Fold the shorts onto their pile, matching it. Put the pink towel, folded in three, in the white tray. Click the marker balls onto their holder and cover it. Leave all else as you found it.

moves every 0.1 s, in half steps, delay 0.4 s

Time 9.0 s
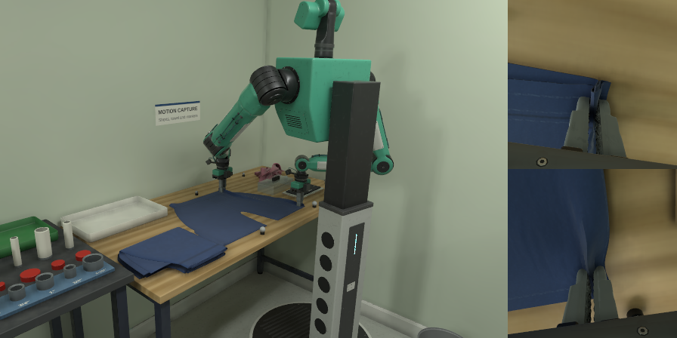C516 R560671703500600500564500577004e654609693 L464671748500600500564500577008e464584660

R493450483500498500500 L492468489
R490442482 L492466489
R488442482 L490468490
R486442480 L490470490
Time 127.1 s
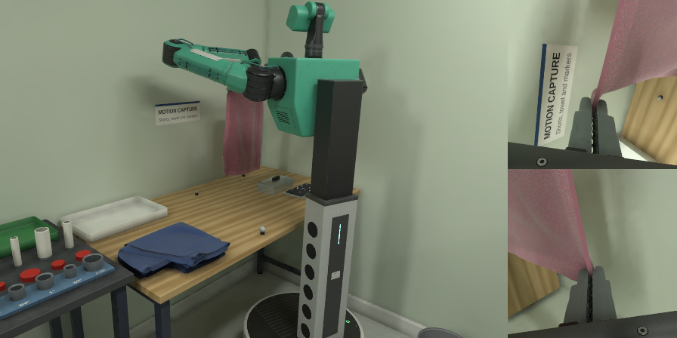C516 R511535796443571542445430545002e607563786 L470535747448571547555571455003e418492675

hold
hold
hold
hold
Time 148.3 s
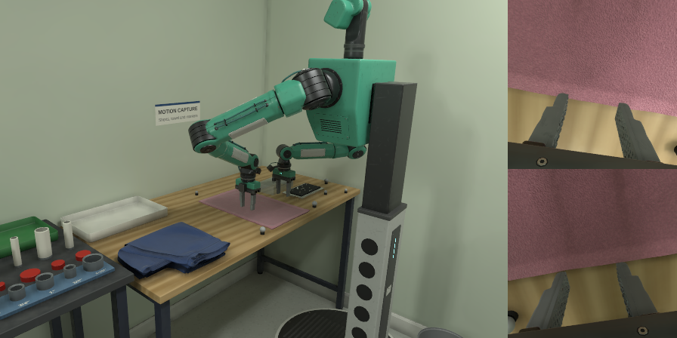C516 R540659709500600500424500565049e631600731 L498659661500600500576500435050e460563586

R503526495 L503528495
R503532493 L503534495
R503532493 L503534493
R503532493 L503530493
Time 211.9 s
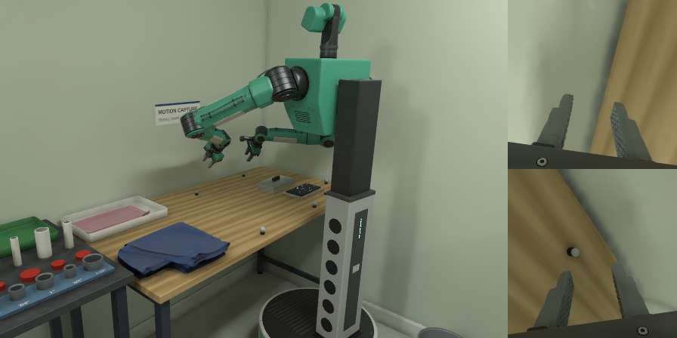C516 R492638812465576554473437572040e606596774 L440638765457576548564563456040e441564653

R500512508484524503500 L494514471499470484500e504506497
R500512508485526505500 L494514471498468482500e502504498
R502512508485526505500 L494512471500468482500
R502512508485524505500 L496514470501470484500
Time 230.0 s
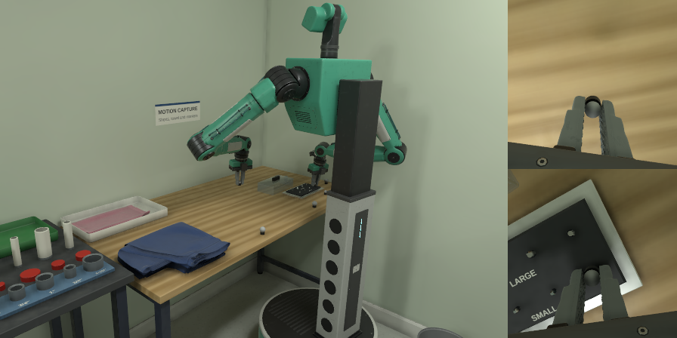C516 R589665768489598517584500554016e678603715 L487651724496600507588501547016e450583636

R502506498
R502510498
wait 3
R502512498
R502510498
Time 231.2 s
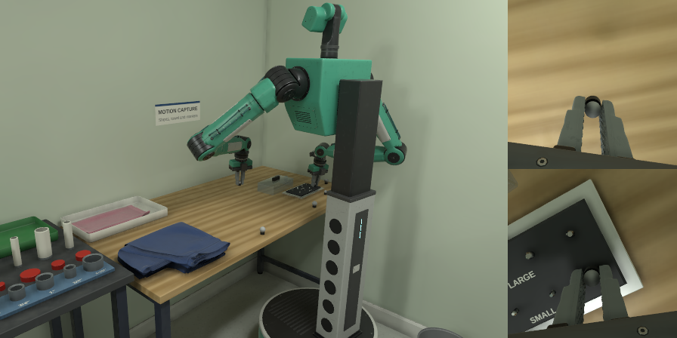C516 R589666768489598518584500554016e678603715 L487652724496600507588501547016e451583636

hold
R502502500
R502504498
R502502498
hold
R502500498
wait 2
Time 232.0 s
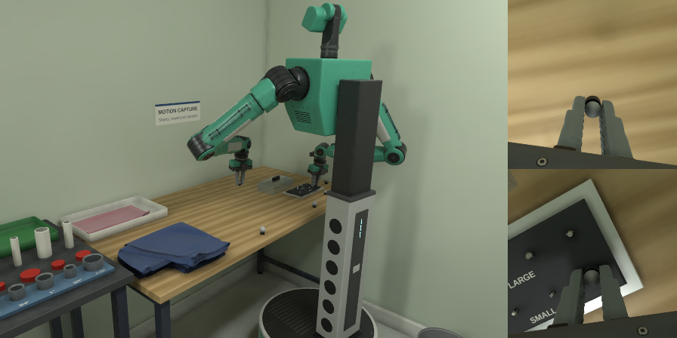C516 R589666768489598517584500554016e677603715 L487651724496600507588501547016e451583636

R502498498
hold
hold
R502498498500500500514
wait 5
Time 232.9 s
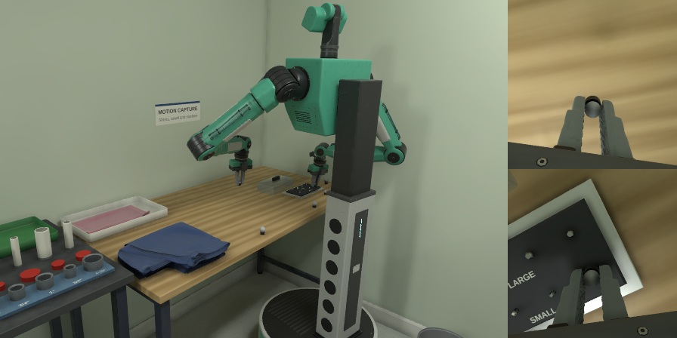C516 R589666768489598517584500554017e678603715 L487651724496600507588501547016e450583636

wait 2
R500480500 L508498498
R500460500500500500503 L518498498500502502500
R498452500500502500500 L534500497
R495456505500502500503 L547500499502504502500
R487466517500502500500 L566498501502506500500
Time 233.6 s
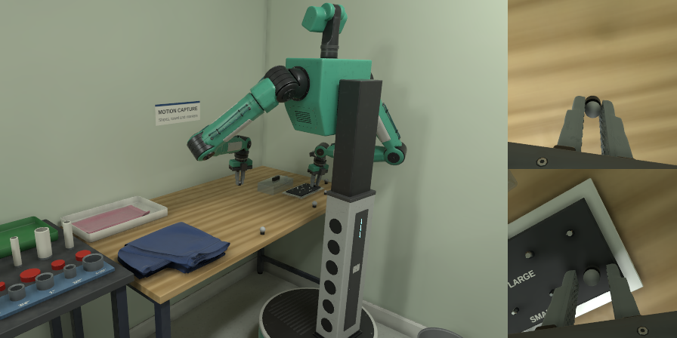C516 R589665768489598517584500554030e678603715 L487651724496600507588501547016e450583636

R482476530500504500503 L580498502500506500500
R475484540500504498500 L589500504498506500500
R472488544498504498500 L593500508500506500500
R471494540498504498500 L594500510500506500500e540528545
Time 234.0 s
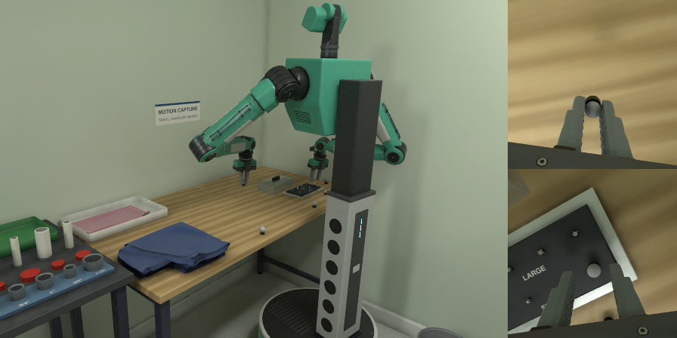C516 R588657768489598517584500554036e678603717 L493652723495600508589501545016e453585637

R473496536500504500503 L589500508500506500500e540526547
R472498534500504500500 L588500511500506500500e544526546
R472498534498504498500 L588502513500506500500e548526545
R470498533498504498500 L587504515500508500500
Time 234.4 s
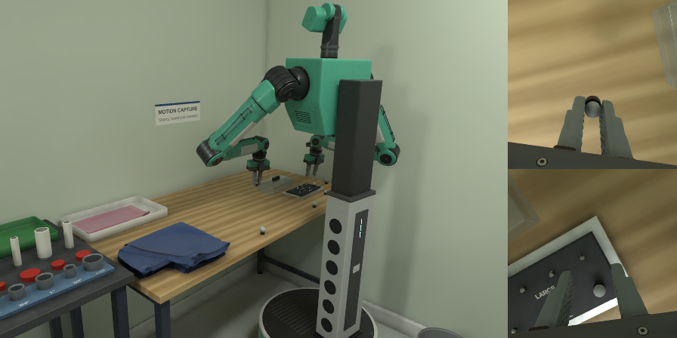C516 R583653776490598516586500551039e671606723 L511651725495600508591501541016e460592645

R468498533498504498503 L585506517500506500500
R464498536498504500500 L584506520502506498500
R459498537498504500500 L582506522502506500500
R451500541500504498500 L579510525500508500500
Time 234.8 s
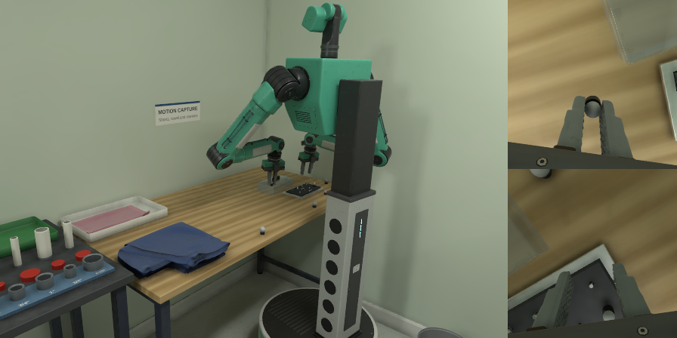C516 R577653784491598515587500549042e662609730 L530652728495600508593501537016e469597655

R446502544500506498500 L575516528500508500500e557508550
R443506542 L567522529e551506543
R448506537498504500500 L556522525502504498500
R457504529 L542520518502504498500
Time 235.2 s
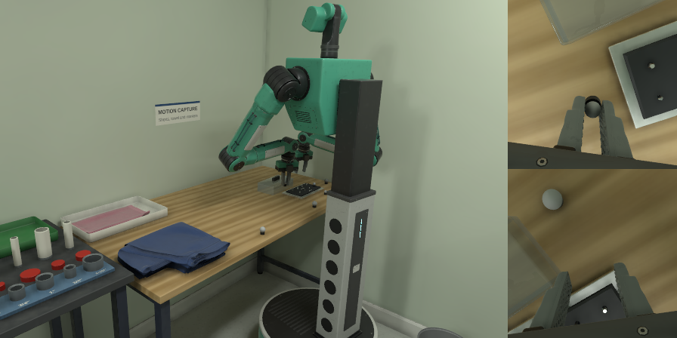C516 R569653792492599514589501546045e652612736 L548653732496600508595501533016e482602664

R469502520500502500500 L527512513502504500500
R484500509 L513506505
hold
L499498496500500500500
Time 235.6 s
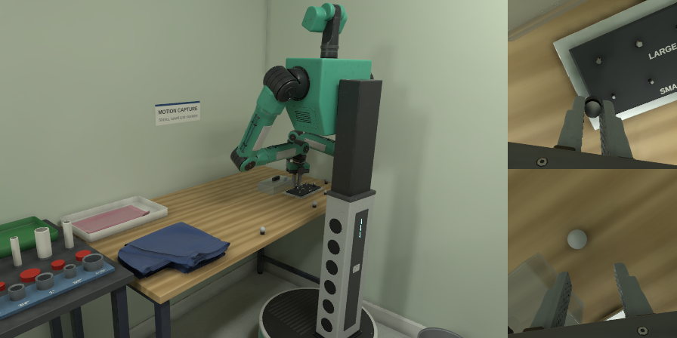C516 R559654801494599513590500544045e639613744 L561657738496600508596501529016e494604673

L499498496
hold
hold
R500496498
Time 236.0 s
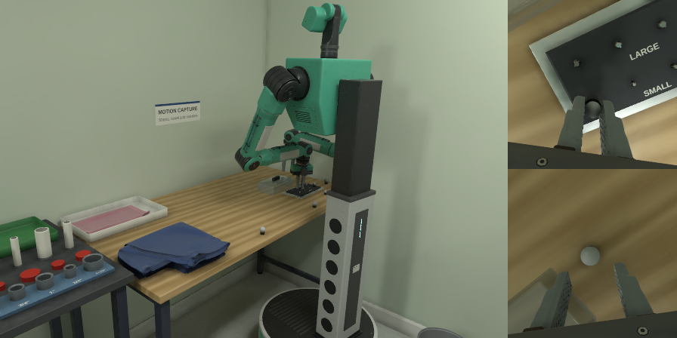C516 R553655805494599512590500543045e634613746 L567660741497600509596501527016e497604675

R498496498
hold
hold
hold
L500500498
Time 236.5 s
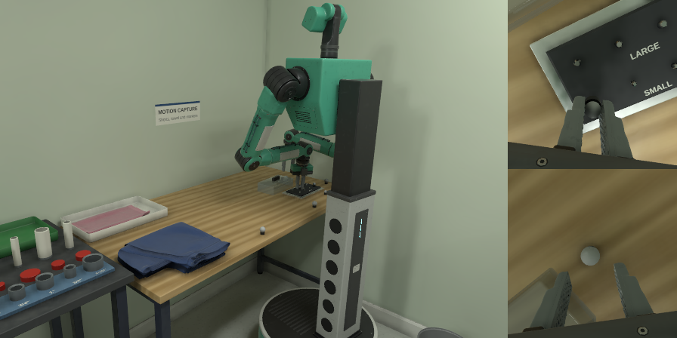C516 R553655805494599513590500543045e634613746 L566660741497600509596501527016e497604675

L504502497
L505504495
L505506495
L503506495
L502506498
L500506498
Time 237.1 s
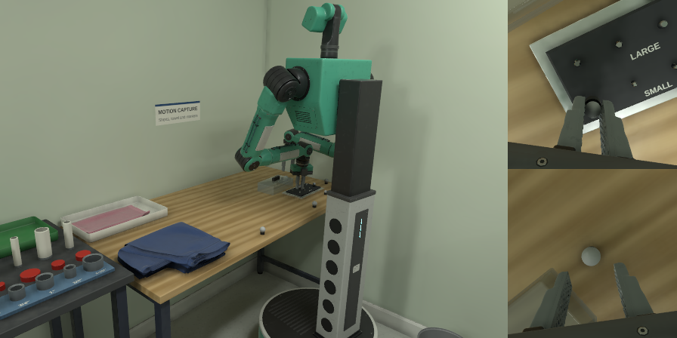C516 R553655805494599513590500543045e634613746 L567660741497600509596501527016e497604675

L500506498
L500504498
L500504498
L500504498
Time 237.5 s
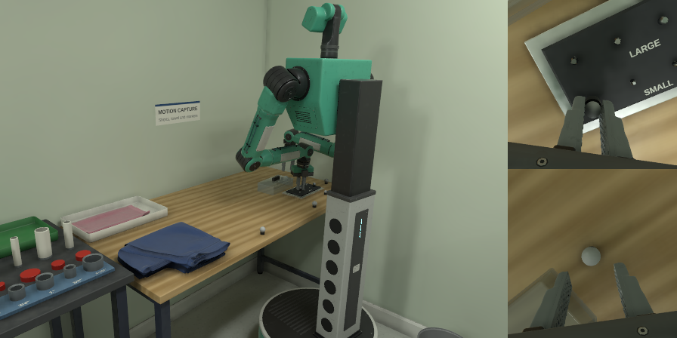C516 R553655805494599513590500543045e634613746 L567662740497600509596501527016e498605675

L499504496
L499504496
L500504498
L500504498
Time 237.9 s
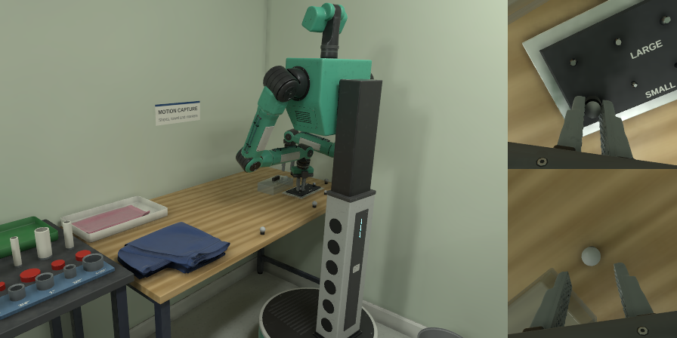C516 R553655805494599513590500543045e634613746 L567663740497600509596501527016e498605675

hold
L500498498
hold
hold
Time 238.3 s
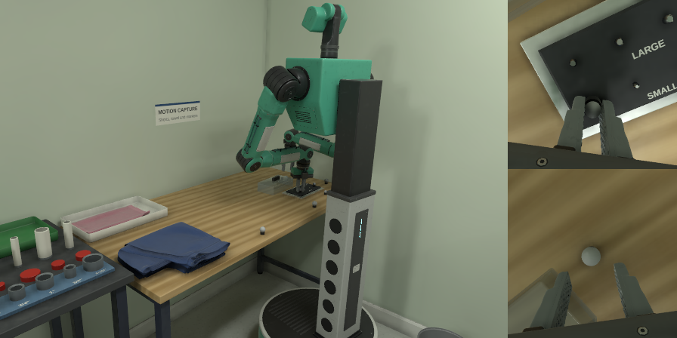C516 R553655805494599513590500543045e634613746 L567664740497600509596501527016e499605674

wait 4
L500504498
L501510496
L499514496
hold
L499510496
hold
hold
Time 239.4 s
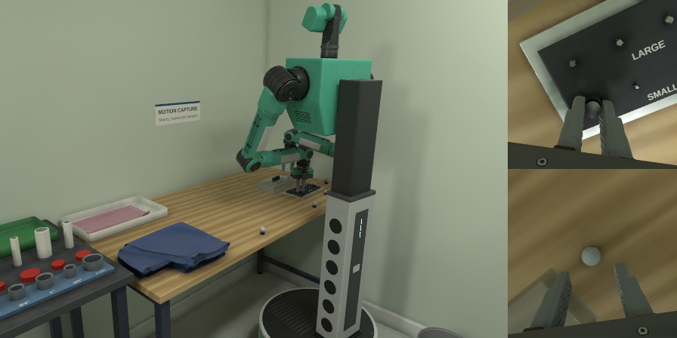C516 R553655805494599513590500543045e634613746 L567665740497600509596501527016e499605674

L499512496
hold
L499510496
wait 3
L500502498
hold
hold
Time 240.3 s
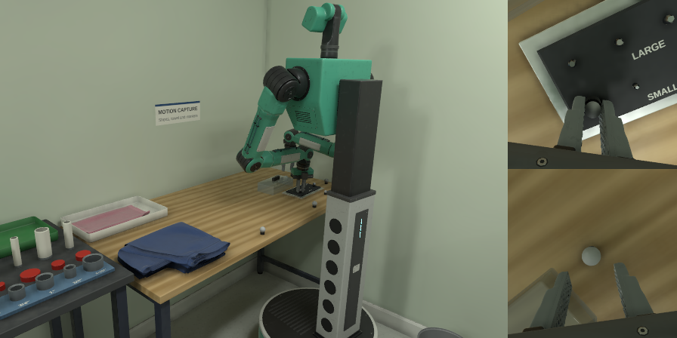C516 R553655805494599513590500543045e634613746 L567665740497600509596501527016e499605674

L499500496
hold
hold
hold
L499496496
hold
hold
hold
L500498498
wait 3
L499498496500500500514
hold
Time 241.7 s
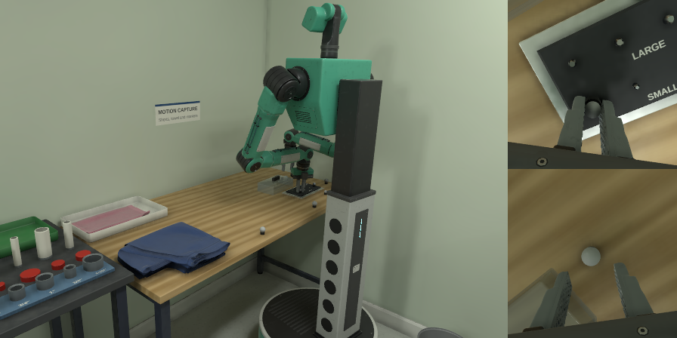C516 R553655805494599513590500543045e634613746 L567665740497600509596501527016e499605674

L500496498
hold
hold
hold
hold
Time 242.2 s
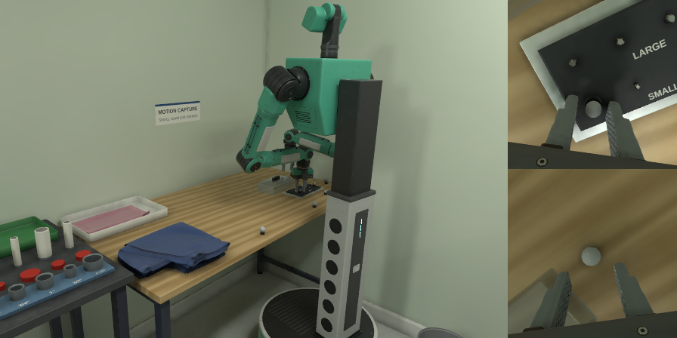C516 R553655805494599513590500543045e634613746 L567665740497600509596501527030e499605674

hold
R498504500 L499476496
R496510503 L499456494500500500504
R495516503 L491450487
R495522503 L479458478498498500504
R496526503 L454470454498494498500
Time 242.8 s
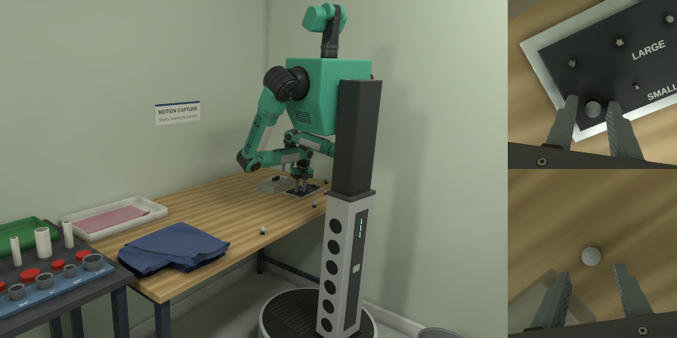C516 R553655805494599513590500543045e634613746 L567664740497600509596501527030e499605674

R496528503500500500497 L433482432498492498500e431498441
R498528500 L426490417498494498500e424494428
R500528498 L430494416498494498503e431492422
R502526498 L436498417498492498500e441490418
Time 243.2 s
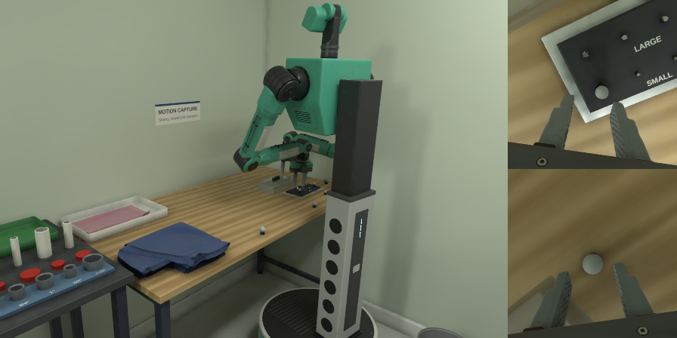C516 R552659806494599512590500543045e632613746 L564655737497600508596501528038e496604673

R502522498 L441500418498492500500e445486419
R502516498 L444500415498494500500e447482419
R500512498 L446500413498494500500e450478416
R500504498502500500497 L448500413498492500500e454474413
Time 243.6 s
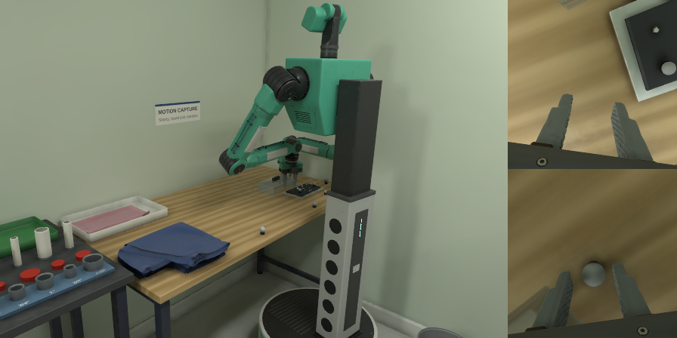C516 R551666807494599512590500543042e631613746 L549653720498600507594499533041e481604658

R500500498502500500491 L450500412498492500503e455468411
L452500412498494498500e457464411
R502498498500500500493 L454498413498494498500e462458412
L458498413498492500500e466454413
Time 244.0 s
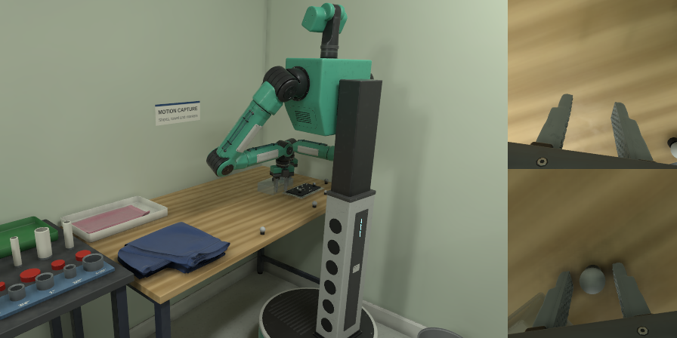C516 R551669807494599512590500543041e631613745 L537653703498600505593500538041e469600640

R502498500500500500493 L460500412498492500500e469448417
L464502411498492500500
R502498500500500500490 L468500411498492500500
R500498500500500500490 L473500409498492498500
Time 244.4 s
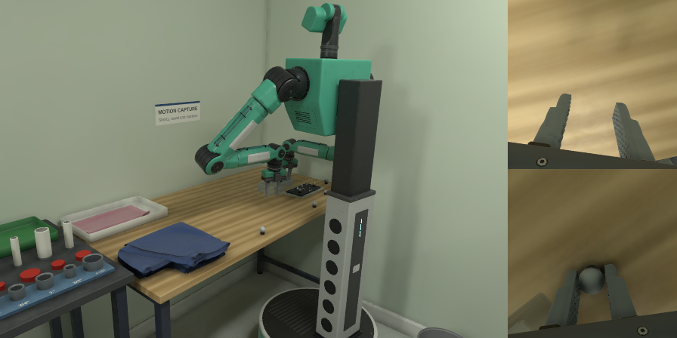C516 R551669806494599513590500543026e631613745 L526653684499600504591500542044e461592621

R500498500500500500490 L477502407498492498500
L482504402498492500500
L488506400498492500500
L494506399498492498500
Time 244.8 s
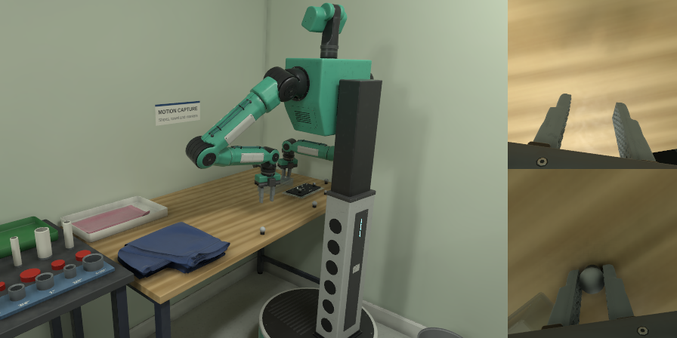C516 R551669806494599513590500543023e631613745 L519653665499600503588500548044e455581602

L496504399498494498500
L497504407500494500500
L500504420500494500500
L502504438498494500500
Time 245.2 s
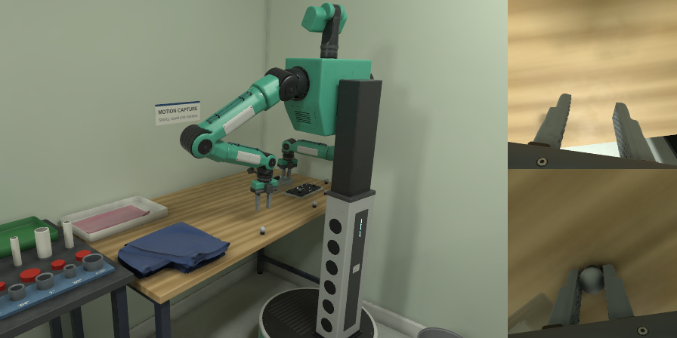C516 R551669806494599513590500543023e631613745 L515654645499600501585500553044e453567586

L504502458
R502500500 L502500477
hold
hold
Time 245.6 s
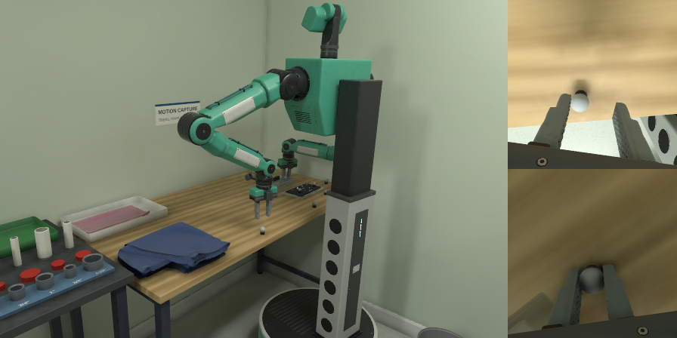C516 R551669806494599513590500543023e631613745 L514655626500600500582500557044e453554575

hold
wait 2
R504500499 L504498501
R506500501
L504500501
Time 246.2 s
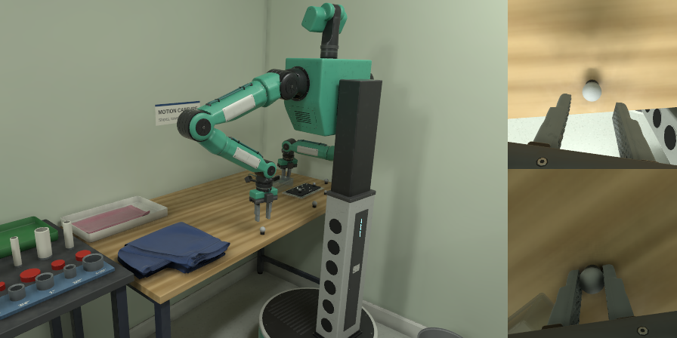C516 R551669806494599513590500543023e631613745 L514656622500600500582500558044e454550573

hold
hold
R502486500 L504504499e495504507
R504472497 L504510497
R505460495 L503516495
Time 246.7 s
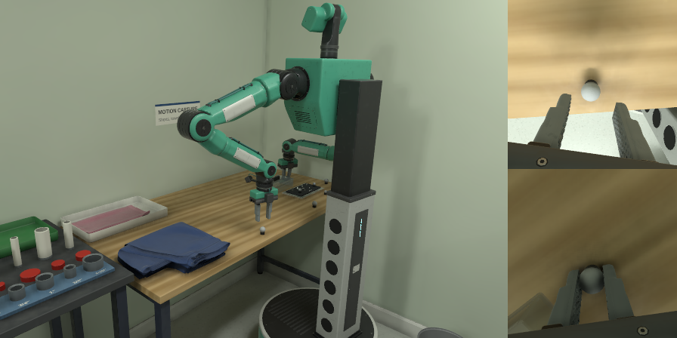C516 R551669806494599513590500543023e631613745 L515656622500600500582500558044e454551573

R511454492500498500500 L505520493
R525452481500496500500 L505524495
R537458470500496500500 L504526497500498500497
R547470462500496500500 L504526499
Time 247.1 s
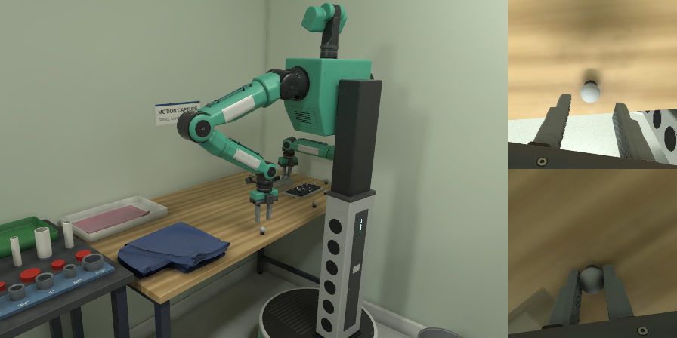C516 R552666806494599513590500543023e632613746 L515658622500600500582500558044e453552574

R551480459500496500500 L502526500
R550490457498496500500 L502524500
R548496454498496500500 L502522500
R545500452500496500500 L502516500
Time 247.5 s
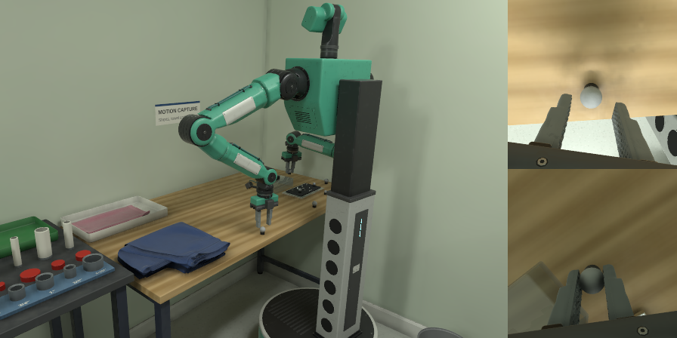C516 R557657802494599513589500545023e637613744 L516663621500600500581500558041e454555575

R543502450500496500500 L502510498
R541504449500496500500 L502504500
R539506449500496500500 L502502500500500500492
R534512454
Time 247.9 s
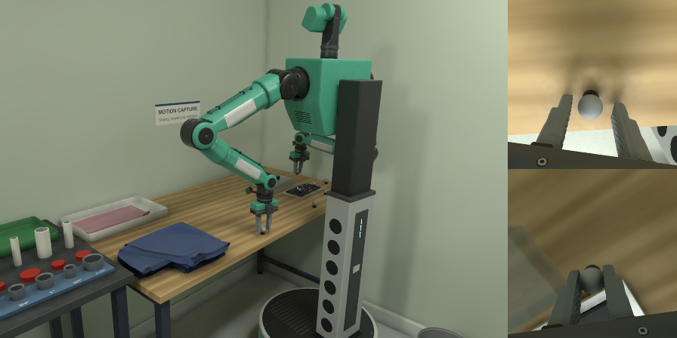C516 R568655792493599512588500547023e649612738 L516668621500600500581500558041e455559576

R527518460500498500500 L502498500500500500493
R520518469
R514514479498498500500
R508506488
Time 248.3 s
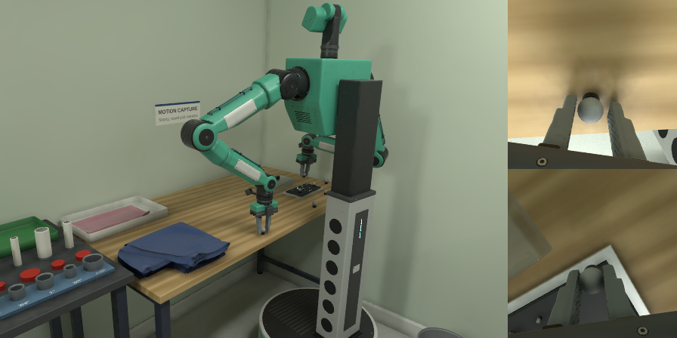C516 R576656782493599513587500550023e660611730 L516669621500600500581500558033e456559576

R503502495
hold
L502500498500500500493
hold
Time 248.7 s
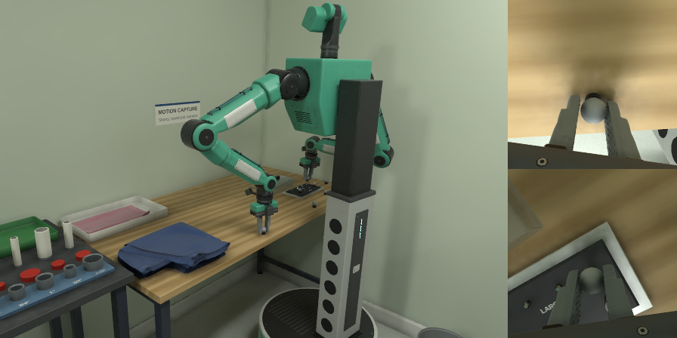C516 R579659776493599512586500551023e665609724 L516669621500600500581500558026e456559576

hold
hold
L502500500500500500490
L502500500500500500490
L502500500500500500490
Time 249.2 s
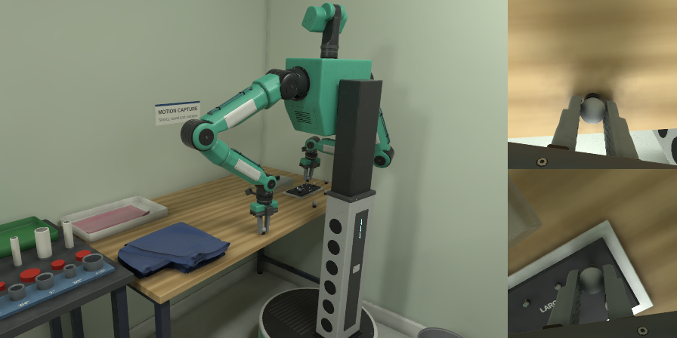C516 R579660776493599512586500551023e665609724 L516669621500600500581500558023e456559576

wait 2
R502500500
R502502500
R502506502
R500508502
R500510500
R502510498502500500500
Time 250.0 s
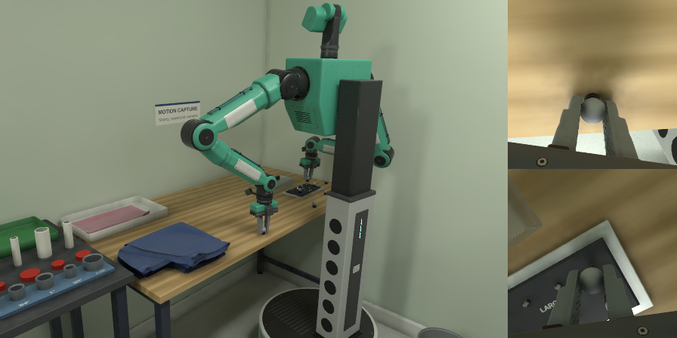C516 R579660776493599512586500551023e665609724 L516669621500600500581500558023e456559576

R504508497
R502506500
R502504500
R502504500
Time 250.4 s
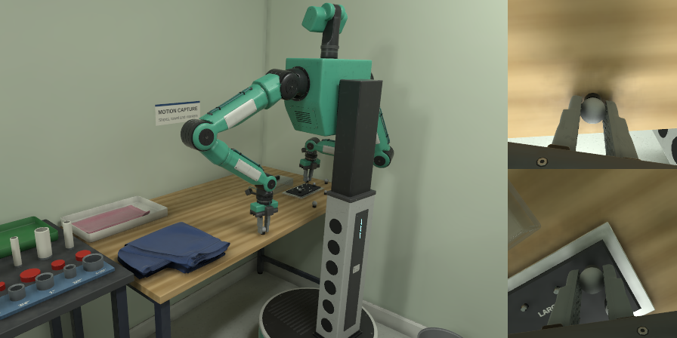C516 R579662776493599512586500551023e665609724 L516669621500600500581500558023e456559576

R502504500
R502498500
hold
hold
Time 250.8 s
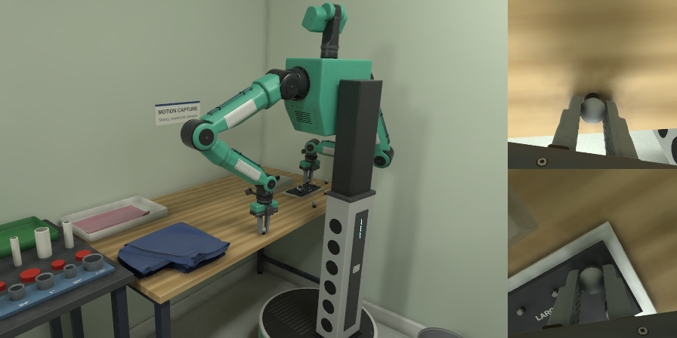C516 R579663776493599512586500551023e665609724 L516669621500600500581500558023e456559576

hold
hold
hold
R502500500
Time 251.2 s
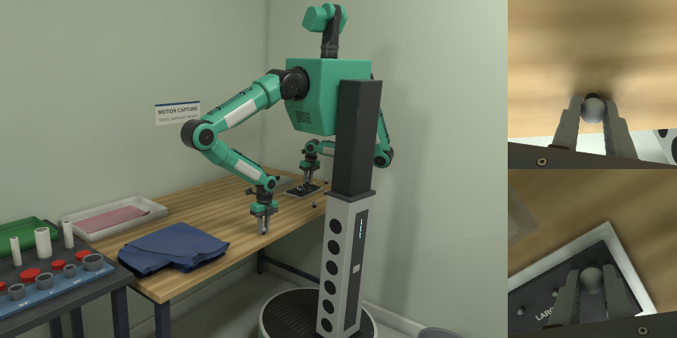C516 R579663776493599512586500551023e665609724 L516669621500600500581500558023e456559576

R500504502
R500508502
R500510502
R500506502
R500506502
R502508502
hold
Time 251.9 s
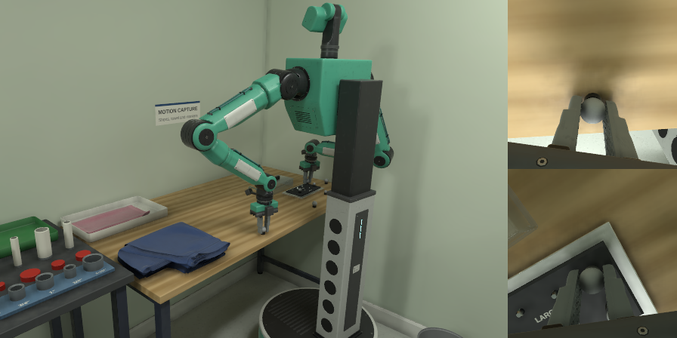C516 R579664776493599512586500551023e665609724 L516669621500600500581500558023e456559576

R502510502
hold
hold
hold
R500510502
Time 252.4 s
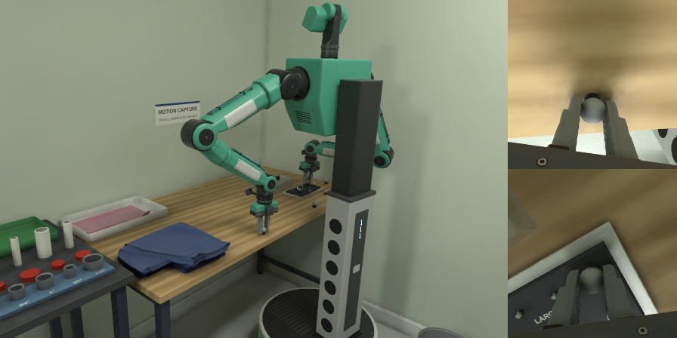C516 R579665776493599512586500551023e665609724 L516669621500600500581500558023e456559576

hold
hold
hold
hold
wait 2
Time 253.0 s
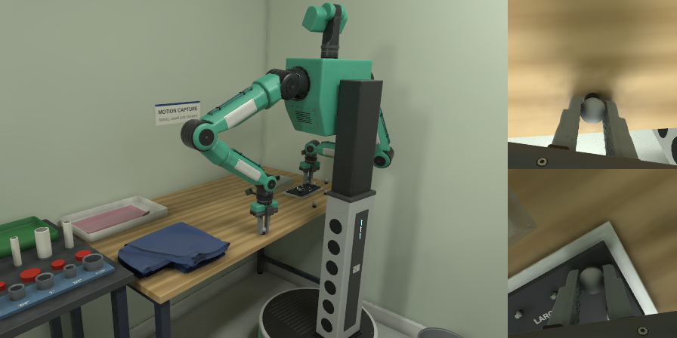C516 R579665776493599513586500551023e665609723 L516669621500600500581500558023e456559576

hold
R500502502
hold
R502502502
R502500502
R502498502
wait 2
R502498502500500500513
hold
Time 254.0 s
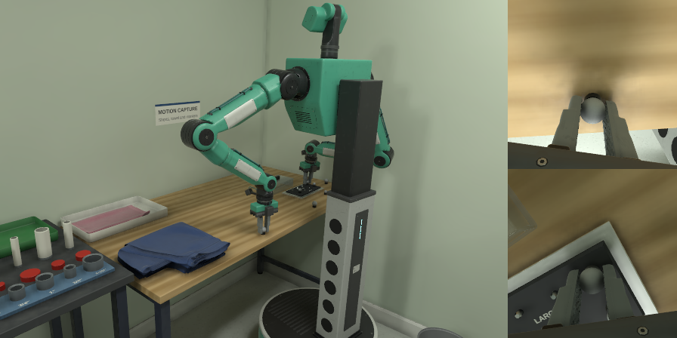C516 R579665776493599512586500551023e665609723 L516669621500600500581500558023e456559576

hold
hold
hold
hold
hold
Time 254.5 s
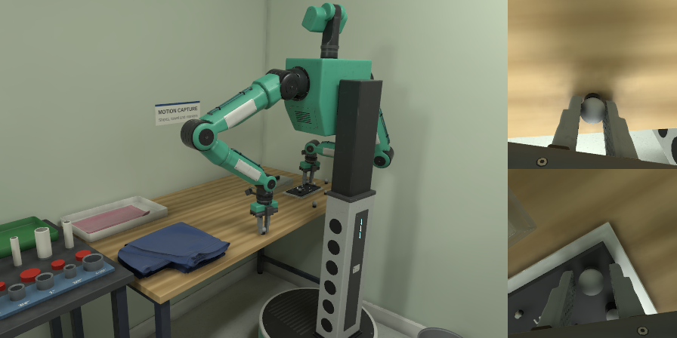C516 R579665776493599512586500551036e665609723 L516669621500600500581500558023e456559576

hold
R502484498 L502478502
R502466498 L503458505500502500500
R502456500 L503450514500506500500
R502456502500502500503 L503452526500506500500
R505468503500514500500 L504458550500506500500
R511482506502526502500 L505464575500508500500
R519492513504532501500 L507472595500508500500
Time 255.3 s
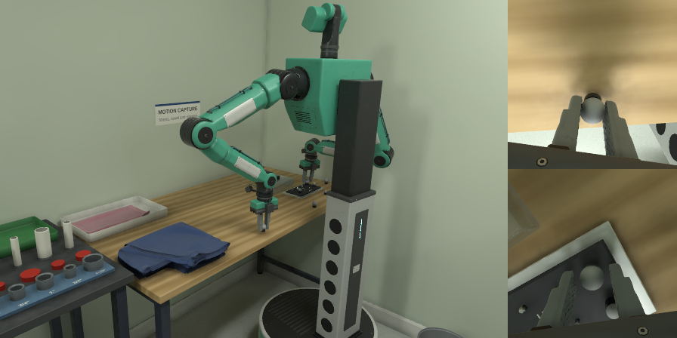C516 R579661776493599512586500551036e665609724 L516665622500600500582500558023e455557575

R526494517504534501500 L511480604500508500500
R533494520502534502500 L513486605500508502500e500572571
R535496521502534502503 L514490601500508502500e501570577
R535498523504534499500 L516492597500508500500e504564579
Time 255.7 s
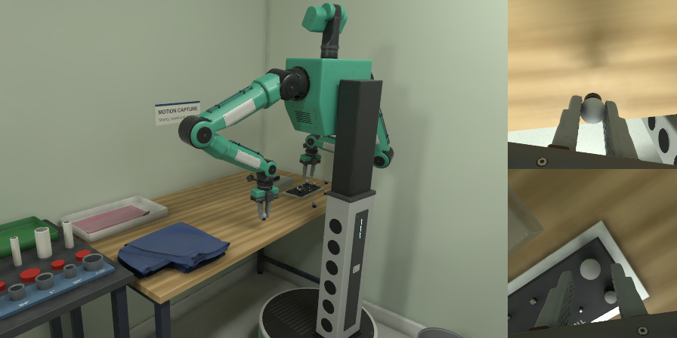C516 R580654777494599513591500542039e664610723 L516656632501600500584500554023e454558578

R535498521504532499500 L519494592500508500500
R535498520504532501500 L521496592500510500500
R534500518504534501500 L521496594500510500500
R532500518504534499500 L523496591500510500500
